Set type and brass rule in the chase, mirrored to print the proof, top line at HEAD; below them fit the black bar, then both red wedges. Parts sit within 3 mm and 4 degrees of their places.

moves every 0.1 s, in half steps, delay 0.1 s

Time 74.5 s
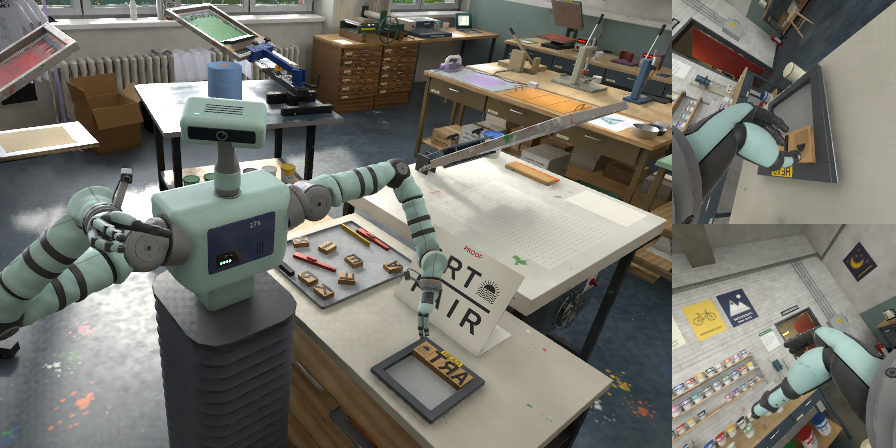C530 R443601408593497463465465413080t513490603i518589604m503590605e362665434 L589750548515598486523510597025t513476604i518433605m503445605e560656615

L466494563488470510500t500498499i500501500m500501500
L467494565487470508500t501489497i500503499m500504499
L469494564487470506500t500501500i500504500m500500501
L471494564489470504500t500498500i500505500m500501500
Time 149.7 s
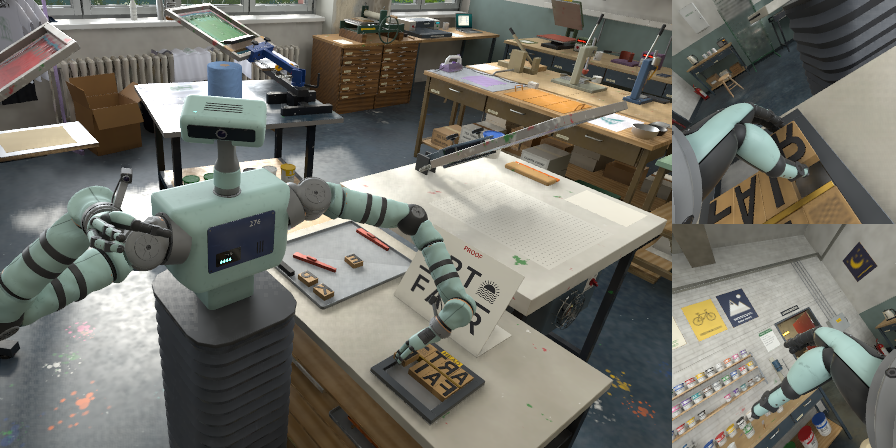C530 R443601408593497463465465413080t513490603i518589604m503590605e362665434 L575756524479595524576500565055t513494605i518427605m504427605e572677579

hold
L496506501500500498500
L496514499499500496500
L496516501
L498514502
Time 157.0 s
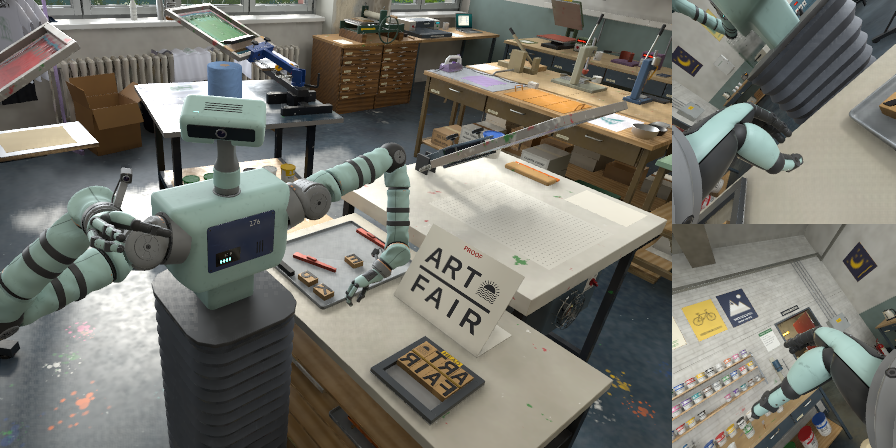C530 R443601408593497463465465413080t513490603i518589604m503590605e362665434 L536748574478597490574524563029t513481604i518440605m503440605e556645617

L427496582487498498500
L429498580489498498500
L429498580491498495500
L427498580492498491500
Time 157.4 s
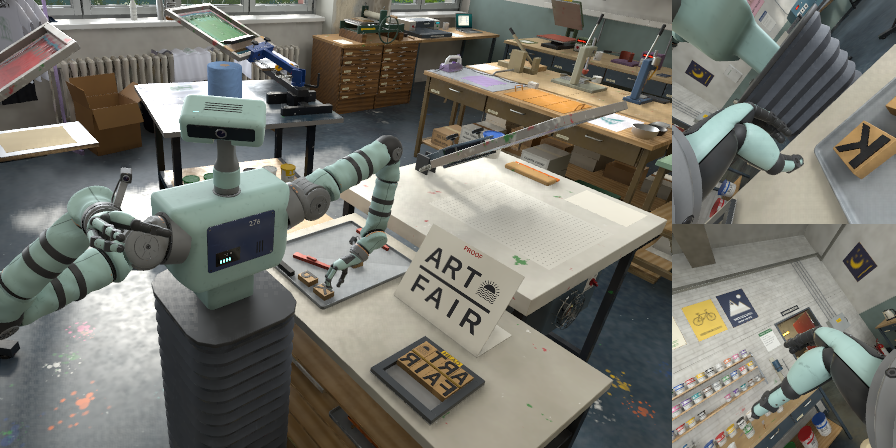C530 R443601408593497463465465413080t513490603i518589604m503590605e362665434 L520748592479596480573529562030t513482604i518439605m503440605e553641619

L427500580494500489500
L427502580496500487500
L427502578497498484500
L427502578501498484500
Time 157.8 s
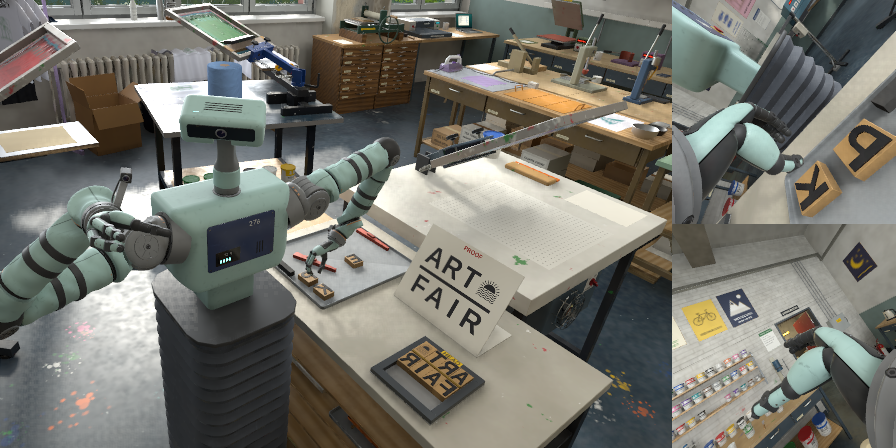C530 R443601408593497463465465413080t513490603i518589604m503590605e362665434 L504749609488596474574526562030t513482604i518439605m503440605e552645622

L427504578503500481500
L428508576502500479500e481562532
L427510578502500479500
L430510573502502479500
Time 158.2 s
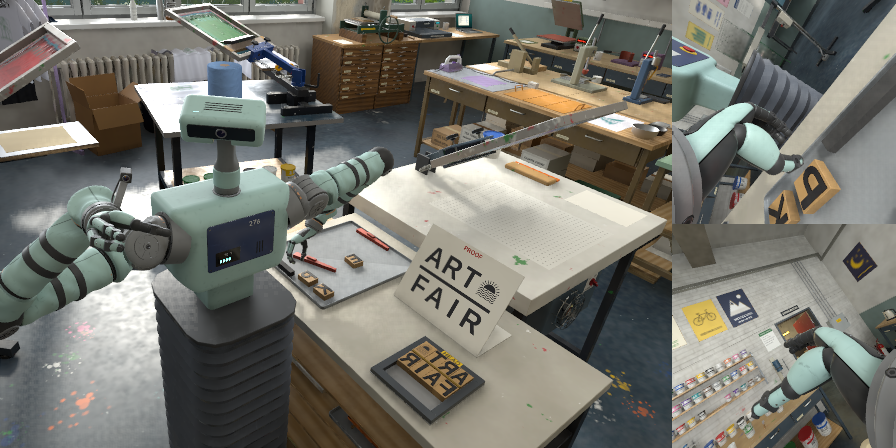C530 R443601408593497463465465413080t513490603i518589604m503590605e362665434 L488750627502597475575515564030t513482604i518439605m503440605e549656628

L435512566504502479500
L450514551503500483500
L469516532502500489500
L484512515
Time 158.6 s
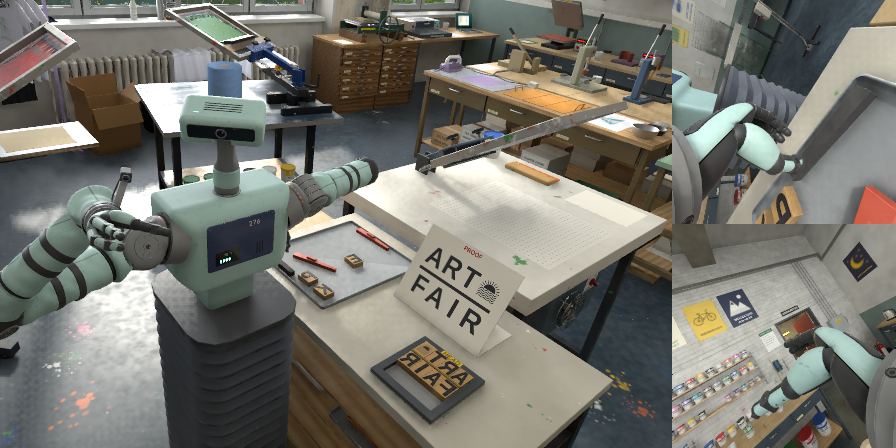C530 R443601408593497463465465413080t513490603i518589604m503590605e362665434 L473754643517596476577502564030t513482604i518439605m503440605e537670638

hold
L502500498502500500500
hold
hold
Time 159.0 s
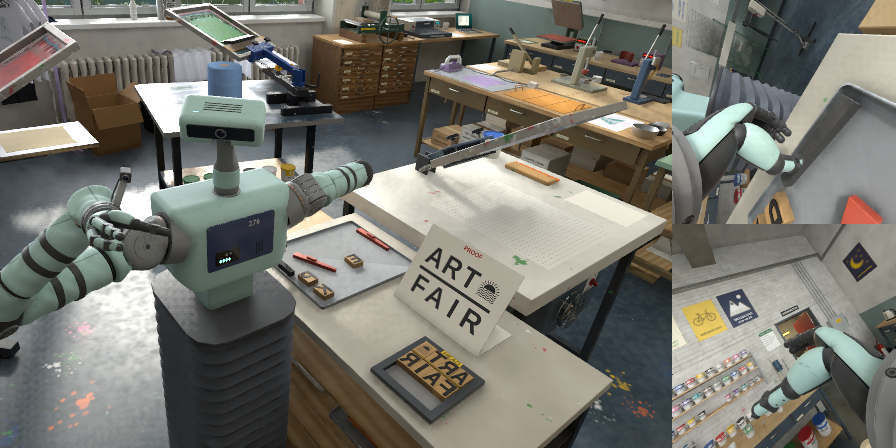C530 R443601408593497463465465413080t513490603i518589604m503590605e362665434 L472756644518596477577501564030t513482604i518439605m503440605e536671639

L502506500
L504522499502502500500
L504528497
L502524498
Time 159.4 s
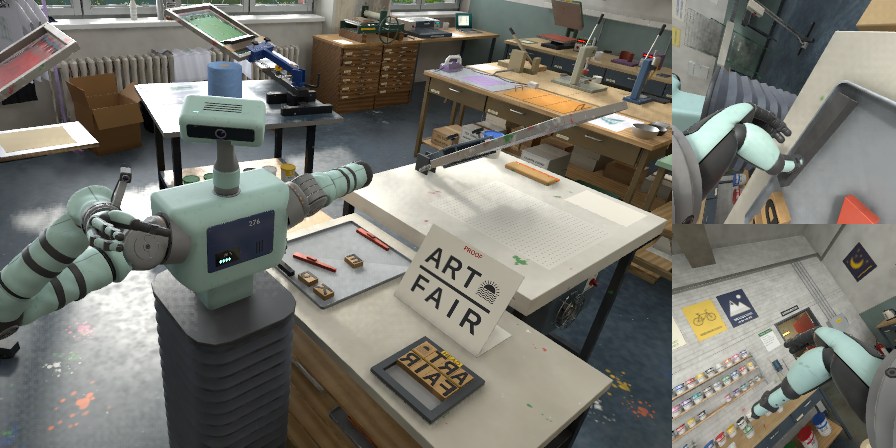C530 R443601408593497463465465413080t513490603i518589604m503590605e362665434 L472758644518596477577500563030t513482604i518440605m503440605e536672639

L502516502
L505508503
L509502505
L512498508
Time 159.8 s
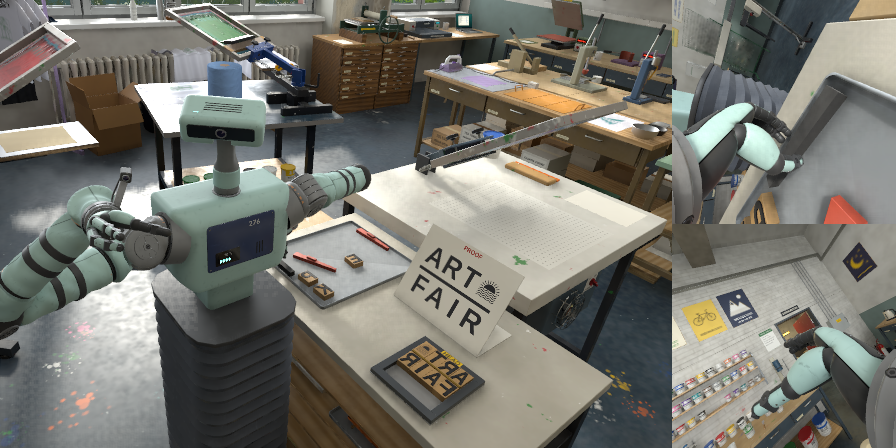C530 R443601408593497463465465413080t513490603i518589604m503590605e362665434 L473763644518596477578500563030t513482604i518439605m503440605e535675639

L514496510
L514498510
L507502505
L500508498
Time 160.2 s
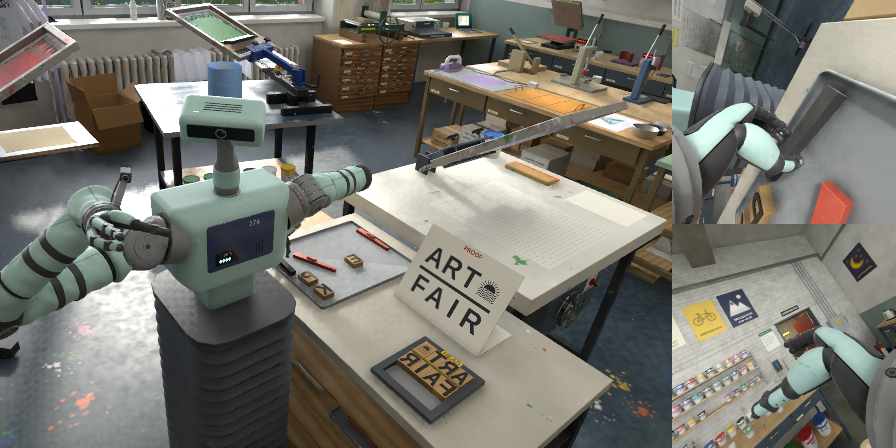C530 R443601408593497463465465413080t513490603i518589604m503590605e362665434 L476763647518596478578500563030t513482604i518439605m503440605e535675638

L497508496t500494500i500506500m500505500
L497504496t500490500i500510500m500507500
L497500496t500495500i500505500m500505500
Lt500496500i500505500m500505500
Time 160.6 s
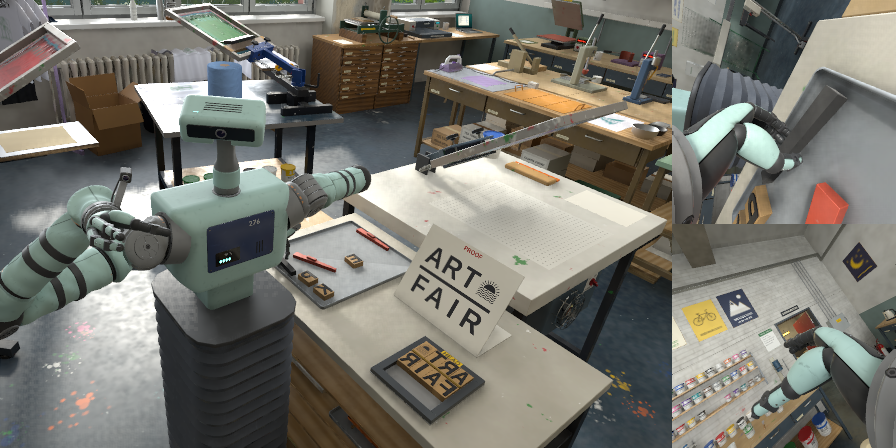C530 R443601408593497463465465413080t513490603i518589604m503590605e362665434 L475765646518596478578500563022t513478604i518444605m503443605e535676639

Lt500497499i500503499m500501500
Lt501489497i499508498m501503499
Lt502481494i499511496m501505498
Lt502480493i499512495m500506497
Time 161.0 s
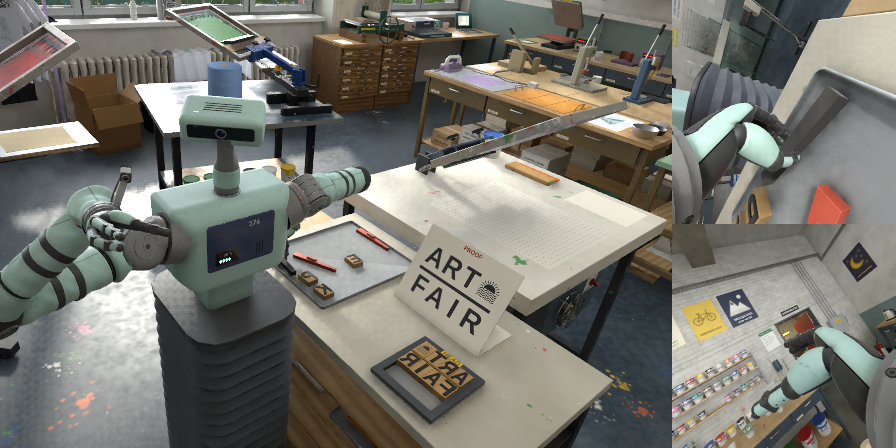C530 R443601408593497463465465413080t513490603i518589604m503590605e362665434 L475765646518596478578500563017t513476604i518448605m503446605e535676639

Lt502480493i500513495m500507497
Li500514495
L502498498
L503498495
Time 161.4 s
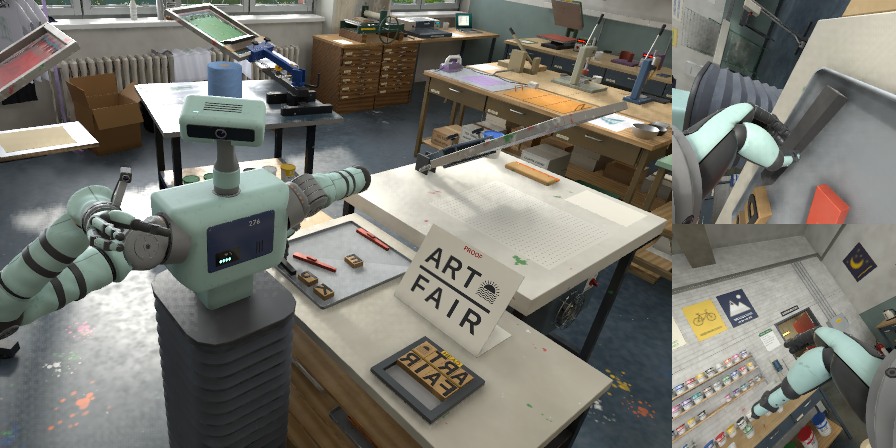C530 R443601408593497463465465413080t513490603i518589604m503590605e362665434 L475765646518596478578500563015t513475604i518448605m503446605e535676639

hold
hold
L502496500
L502488500
L500478498e508492497
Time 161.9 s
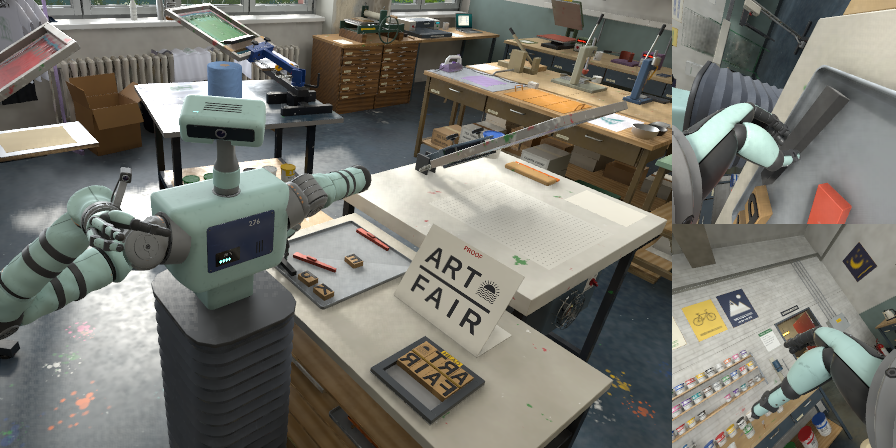C530 R443601408593497463465465413080t513490603i518589604m503590605e362665434 L475765646518596478578500563015t513475604i519448605m503446605e535676638

L500464498
L501454496
L508458486498500502500
L518468474499500504500
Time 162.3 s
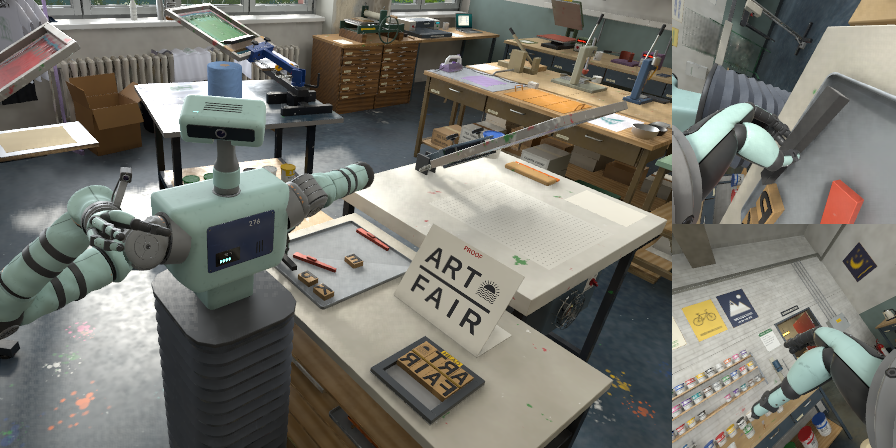C530 R443601408593497463465465413080t513490603i518589604m503590605e362665434 L475758646518596478578500563015t513475604i519448605m503446605e537671638

L537474455497500509500
L549476434496500513500
L557478423497500515500
L563480418495500515500
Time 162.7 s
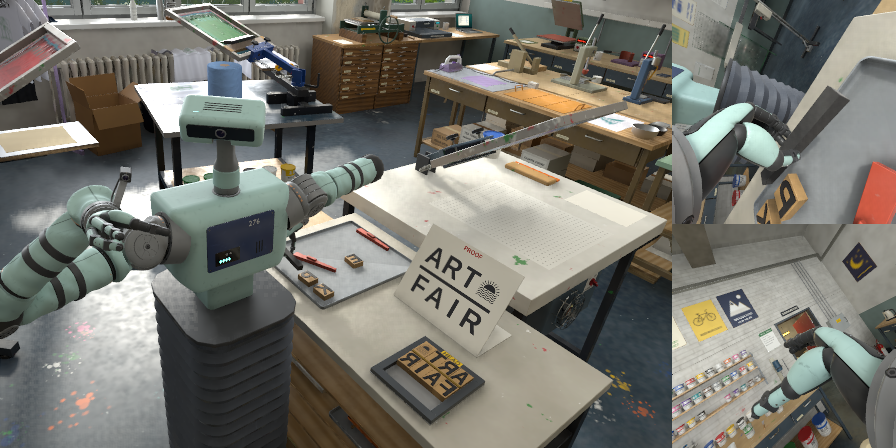C530 R443601408593497463464465414080t513490603i518589604m503590605e362665434 L482752636512596477577505563015t513475604i519448605m503446605e545662632

L562482416495500515500
L560484416495500515500
L561486418494500513500
L563488418496500511500
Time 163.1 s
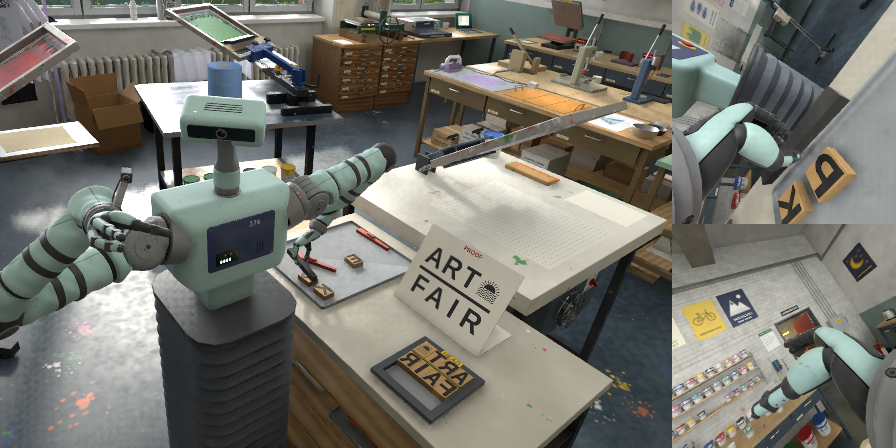C530 R443601408593497463464465413080t513490603i518589604m503590605e362665434 L497748615500597474576517563015t513475604i519448605m503446605e551646623

L563490418496500511500
L561492418495500509500
L561492418497500507500
L561492418497498507500
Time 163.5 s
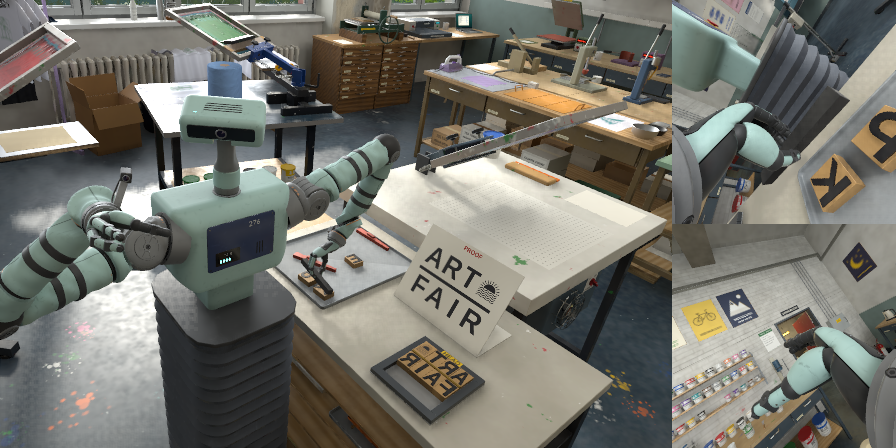C530 R443601408593497463464465413080t513490603i518589604m503590605e362665434 L509747599493596472575523562015t513475604i519448605m503446605e551640620

L559494418499498506500
L559496418499500504500
L558496417
L558498417
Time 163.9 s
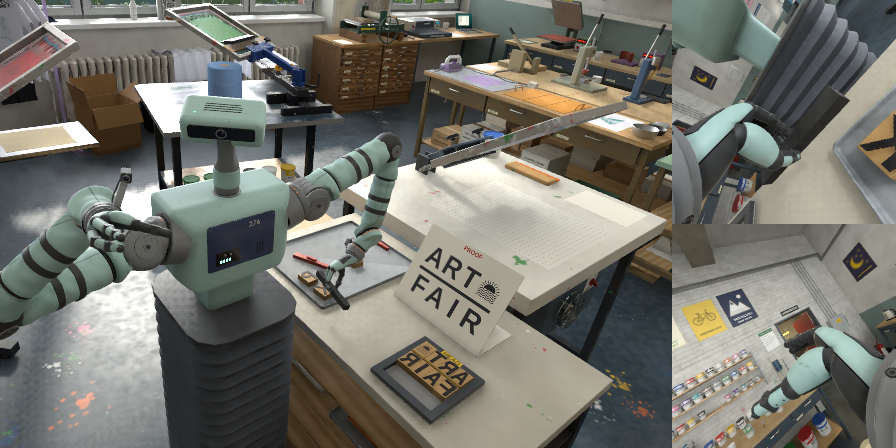C530 R443601408593497463465465413080t513490603i518589604m503590605e362665434 L524746578488595472574527561015t513475604i519448605m503446605e553640618

L559498418500498498500t503480493
L559498418
L559500418501498496500
L559502418503498493500
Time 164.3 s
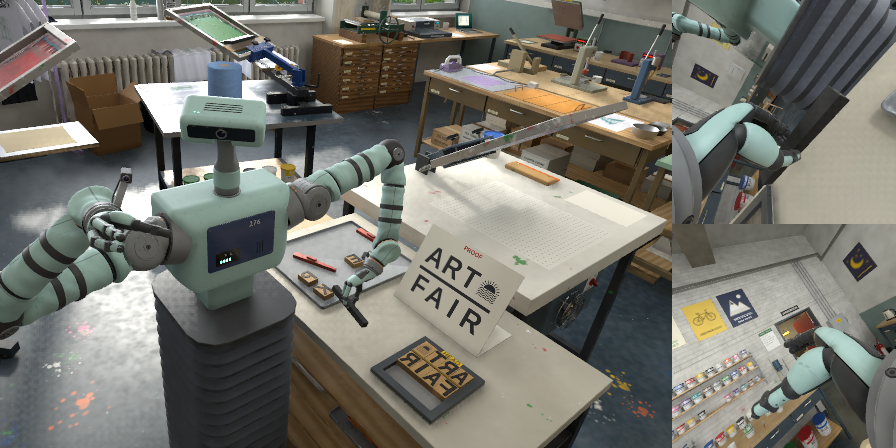C530 R443601408593497463465465413080t513490603i518589604m503590605e362665434 L536746562489595472574527562015t513475604i519448605m503446605e555645617

L558502417503498491500
L556502417502498489500e526540475
L555504419502498489500e530540462
L557508419502498489500
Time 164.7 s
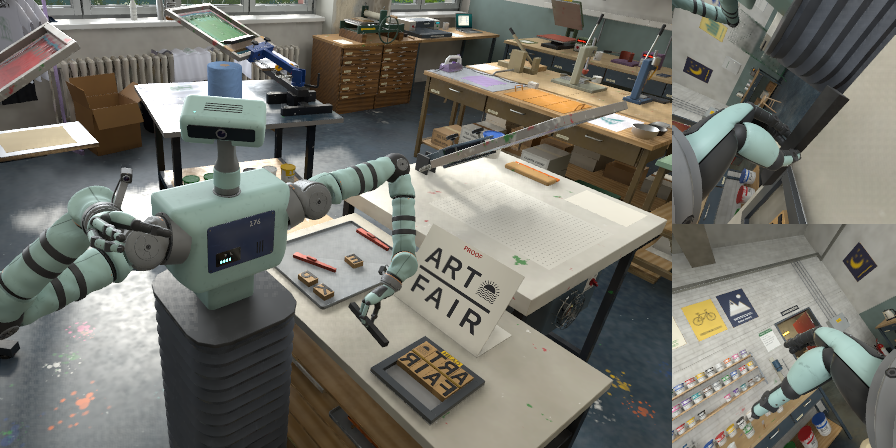C530 R443601408593497463465465413080t513490603i518589604m503590605e362665434 L549747544494596474575521563015t513475604i519448605m503446605e561654613

L557510419504498487500
L555510419503498485500
L555512419503498485500
L555514421505498485500
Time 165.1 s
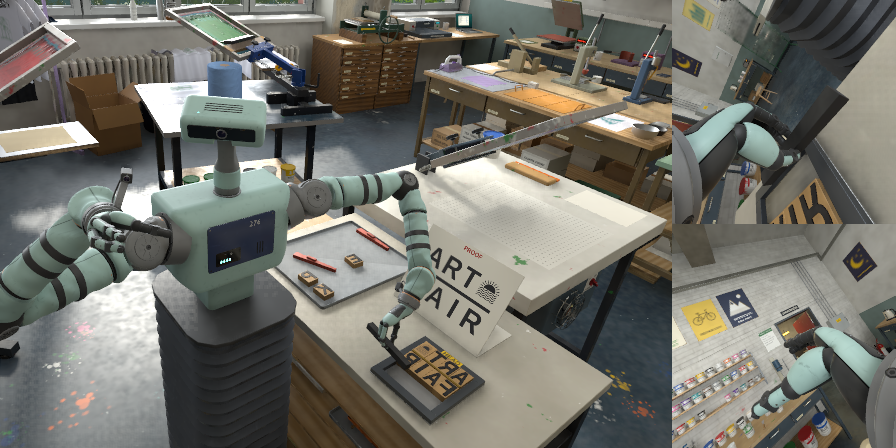C530 R443601408593497463465465413080t513490603i518589604m503590605e362665434 L563749525503597477576513564015t513475604i519448605m503446605e567663602

L550516426503498485500
L543518435504498487500
L531520456502498489500
L518520474501500494500
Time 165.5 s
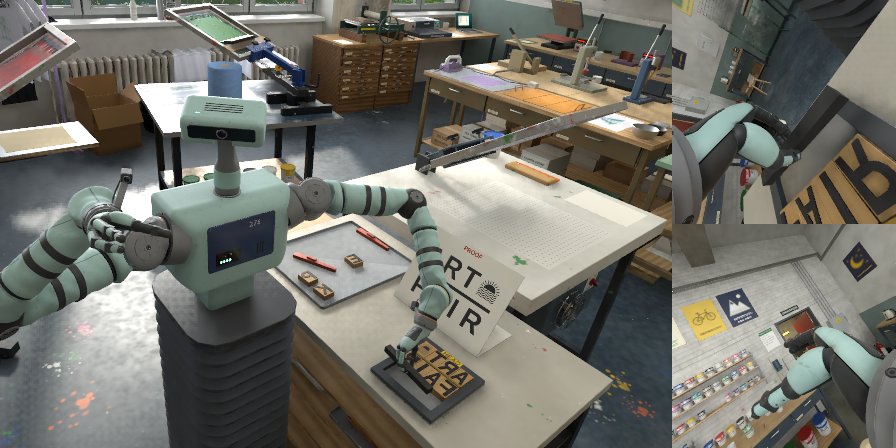C530 R443601407593497463465465413080t513490603i518589604m503590605e362665434 L575753508513597480576503565015t513475604i519448605m503446605e572670588

L508512490501500496500
hold
hold
hold
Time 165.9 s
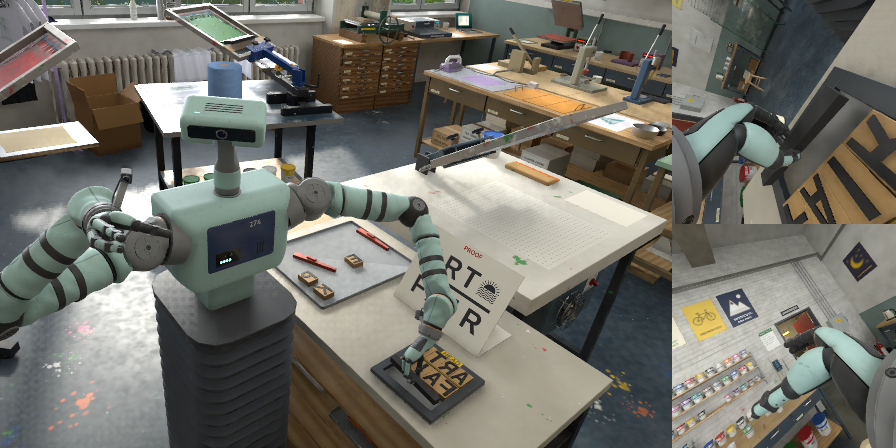C530 R443601408593497463465465413080t513490603i518589604m503590605e362665434 L578756504516597481576500565015t513475604i519448605m503446605e573673583

hold
hold
L496498503
L497498505
hold
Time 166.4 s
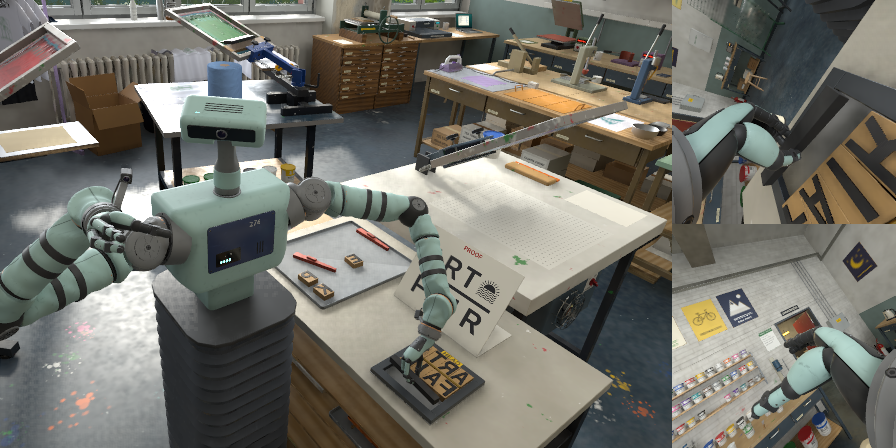C530 R443601407593497463465465413080t513490603i518589604m503590605e362665434 L577757505516597481576500565015t513475604i519448605m503446605e572673583

hold
hold
L499500504500492502500
L499504506502486502500
L499512506
